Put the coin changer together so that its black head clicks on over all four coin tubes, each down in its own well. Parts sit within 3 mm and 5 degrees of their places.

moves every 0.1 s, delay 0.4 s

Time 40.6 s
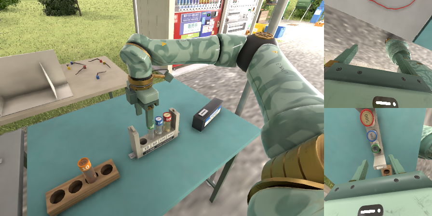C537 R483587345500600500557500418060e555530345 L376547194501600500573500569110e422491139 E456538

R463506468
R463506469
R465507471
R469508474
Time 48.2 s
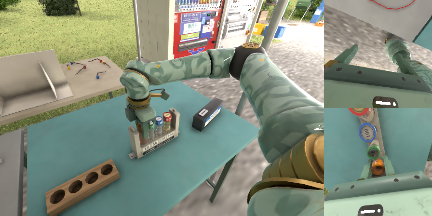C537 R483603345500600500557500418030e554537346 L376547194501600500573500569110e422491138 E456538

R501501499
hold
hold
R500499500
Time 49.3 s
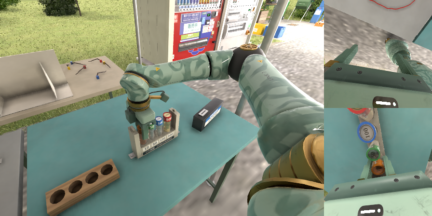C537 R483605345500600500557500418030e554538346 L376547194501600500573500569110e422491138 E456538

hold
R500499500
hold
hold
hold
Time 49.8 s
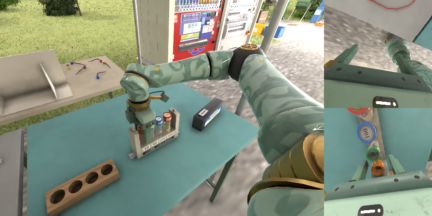C537 R483605345500600500557500418060e554538346 L376547194501600500573500569110e422491138 E456538

R500491499500500500530
R501480499
R502469500
R503463501
R510466505500499500500
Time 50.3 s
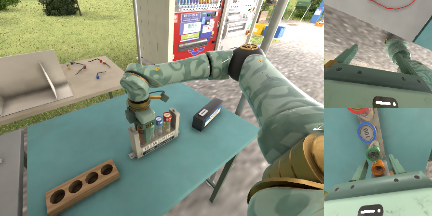C537 R483604345500600500557500418060e554538346 L376547194501600500573500569110e422491138 E456538

R519473511500498500500
R531482517500497500500
R539491522500497500500
R543498525500497500500
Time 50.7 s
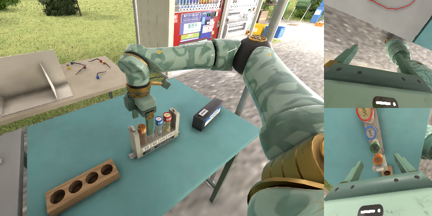C537 R484591346500600500557500418090e555532346 L376547194501600500573500569110e422491139 E456538

R544503526501496500500
R543507525501496499500
R543509525500497499500
R543511525500497499500
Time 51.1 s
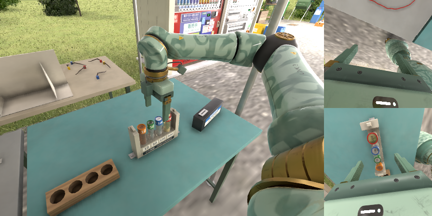C537 R498584354499600500560500420090e567530343 L376547194501600500573499569110e422491139 E456538

R543512525501496499500
R543513525501497500500
R542514525500497500500
R542515524500496499500
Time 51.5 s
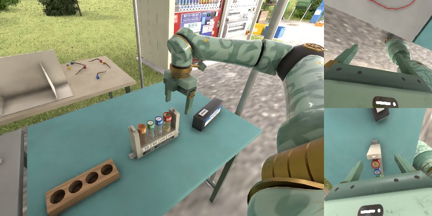C537 R517587365499600499565500424090e582535337 L376547194501600500573499569110e422491138 E456538

R541515524501496499500
R539516523501497500500
R534518520501498500500
R523518513
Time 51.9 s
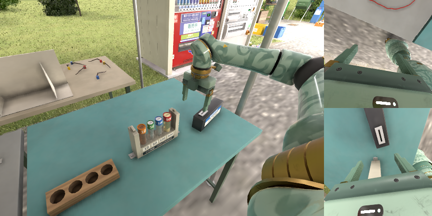C537 R535593375499600499569500427090e592540331 L376547194501600500573499569110e422491138 E456538

R511516507500499499500
R504510503
hold
hold
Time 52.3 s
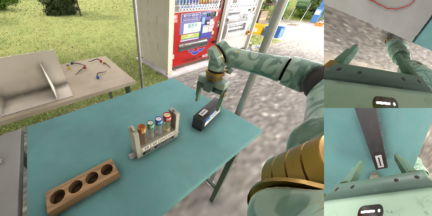C537 R551601384499600500572500430090e596543328 L376547194501600500573500569110e422491138 E456538

hold
hold
R502508503
R504518507
R505524508
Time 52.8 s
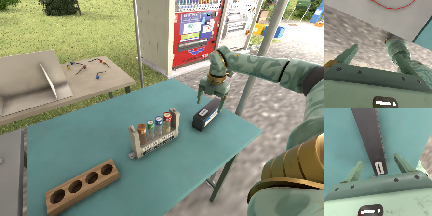C537 R553605385500600499572499431090e596543328 L376547194501600500573500569110e422491139 E456538

R505526508
R505525506
R505521505
R504515503
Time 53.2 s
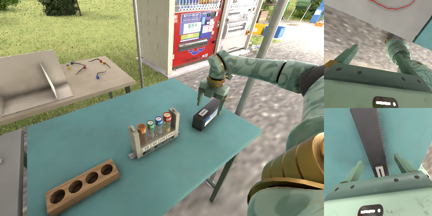C537 R554610387500600499572499431090e595543329 L376547194501600500573500569110e422491139 E456538

R502509501
R500504500
R500501500
hold
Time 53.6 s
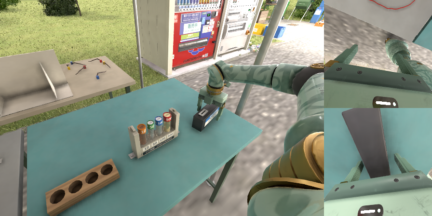C537 R557620390500600499572499431090e592544331 L376547194501600500573500569110e422491138 E456538

R500499500501500500460
R500499500501500500460
R501499500500500500460
R501500500500500500460
R500500500500500501490
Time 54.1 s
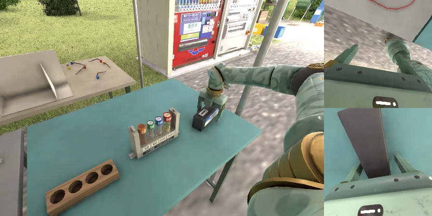C537 R557622390500600500572499431090e592544331 L376547194501600500573500569110e422491138 E456538

R500500500500500501490
R500500499500500500490
hold
hold
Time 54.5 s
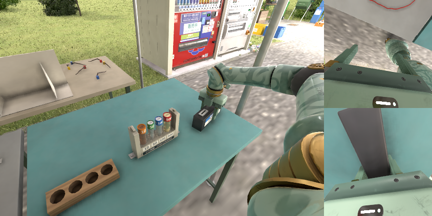C537 R557622390500600500572500431050e592544331 L376547194501600500573500569110e422491139 E456538

R500500500
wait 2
R500494500
R499488501
R492484507
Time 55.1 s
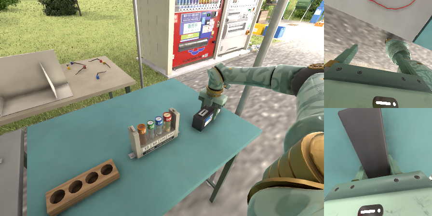C537 R557622390500600500572500431050e592544331 L376547194501600500573500569110e422491139 E456538

R482481513
R468479516500502500500
R457478515500503500500
R452478509500503500500
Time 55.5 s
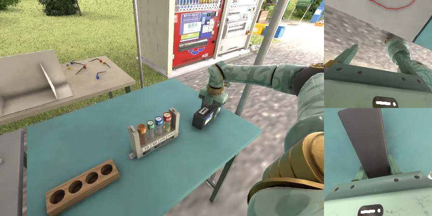C537 R556619390500600500572500431050e592544331 L376547194501600500573500569110e422491138 E456538

R451478503500503500500
R451478496500503500500
R452477491500503500500
R452477485500503501500
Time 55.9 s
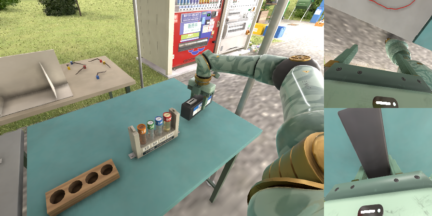C537 R541610397500600500570500429050e582542337 L376547194501600500573500569110e422491138 E456538

R454478480500503501500e480487505
R457477476500503500500
R459477472500503500500
R462478468500503500500
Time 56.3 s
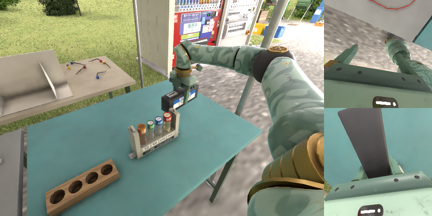C537 R520601395500600500567500425050e570538343 L376547194501600500573500569110e422491138 E456538

R466479464499504500500
R473480459499504500500
R481483455500503501500
R494488453500503501500
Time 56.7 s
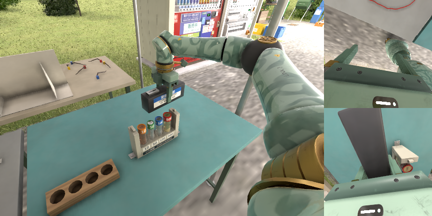C537 R501592385500600500563500422050e562533344 L376547194501600500573500569110e422491138 E456538

R507493456499503500500
R513497465
R514500475
R509500488
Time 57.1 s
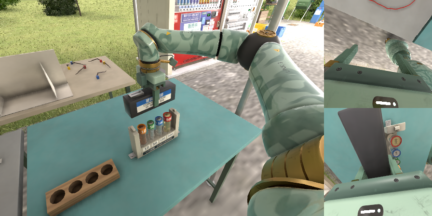C537 R490584367500600501558501419050e558529345 L376547194501600500573500569110e422491138 E456538

hold
hold
hold
R501499499
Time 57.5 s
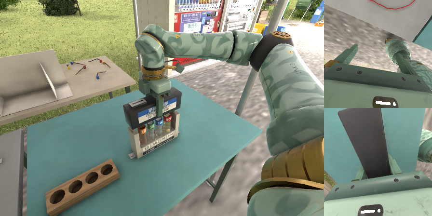C537 R494583353500600500557500418050e565530343 L376547194501600500573500569110e422491139 E456538

R500500499
R499503500
R499505500
R500506500
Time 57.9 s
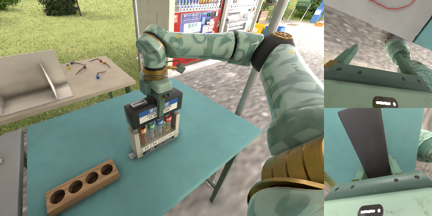C537 R494583353500600500557500418050e566530343 L376547194501600500573500569110e422491138 E456538

R501506499
R501505499
R500505500
R500506500
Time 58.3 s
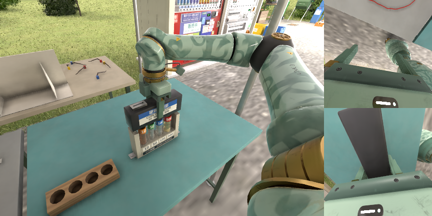C537 R494585353500600500557500418050e566531343 L376547194501600500573500569110e422491138 E456538

R501508500
R501510499
R501511500
R501512500
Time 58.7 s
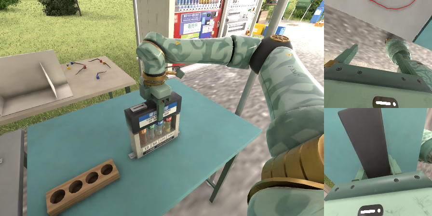C537 R494588353499600500557500418050e566532343 L376547194501600500573500569110e422491139 E456538

R501511500
R501512500
R501513500
hold
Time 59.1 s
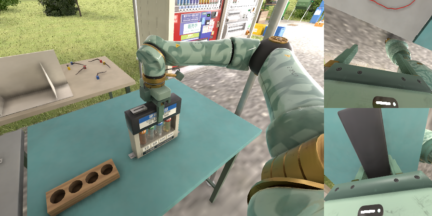C537 R494589354500600500557500418050e566533344 L376547194501600500573499569110e422491139 E456538

hold
R500499501
R501499500
hold
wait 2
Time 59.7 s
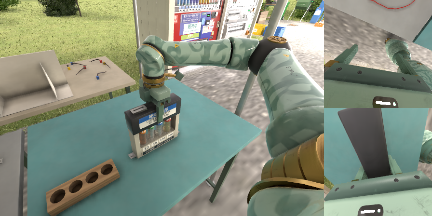C537 R494589354500600500557500418050e565533344 L376547194501600500573499569110e422491139 E456538

hold
hold
R501498500
hold
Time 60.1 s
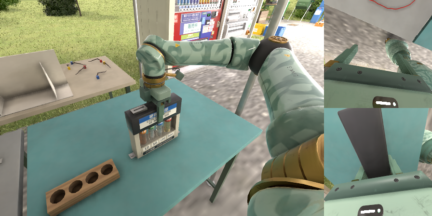C537 R494589353500600500557500418050e566533343 L376547194501600500573500569110e422491138 E456538

hold
R501499500
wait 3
R501499500500500500525
hold
hold
R500500499
R500497499
R500487499
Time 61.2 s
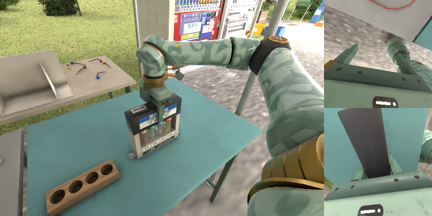C537 R494589353500600500557500418068e566533343 L376547194501600500573500569110e422491138 E456538

R501476500
R501465500
R501457499
R500455499
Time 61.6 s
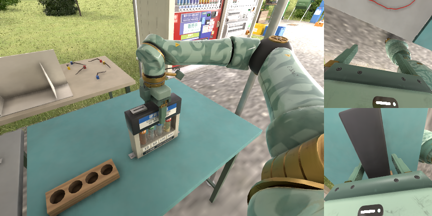C537 R494588353500600500557500418075e566532343 L376547194501600500573500569110e422491138 E456538

R500459500
R501469499
R501481499
R500492500
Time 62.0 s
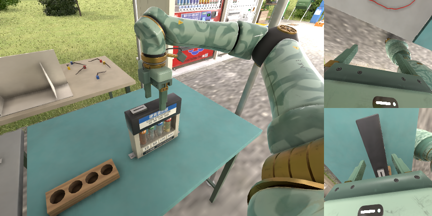C537 R494572353500600500557500418075e565527342 L376547194501600500573500569110e422491139 E456538

R500498500
hold
hold
hold
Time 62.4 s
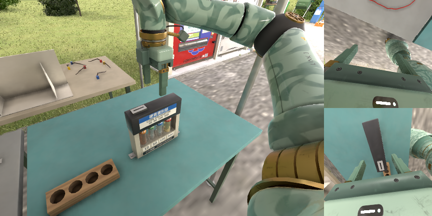C537 R494560353500600500557500418075e564521341 L376547194501600500573500569110e422491139 E456538

hold
hold
hold
hold
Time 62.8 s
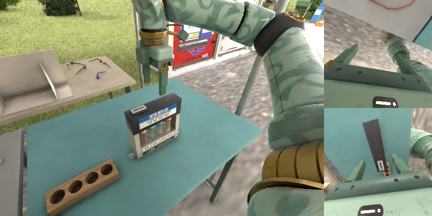C537 R494560353500600500557500418075e564520341 L376547194501600500573500569110e422491139 E456538

hold
hold
hold
hold
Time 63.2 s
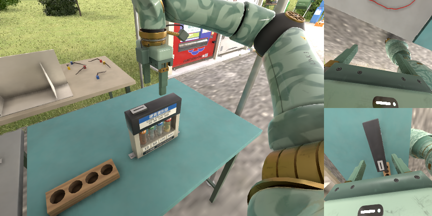C537 R494560353500600500557500418075e564520341 L376547194501600500573500569110e422491139 E456538

done
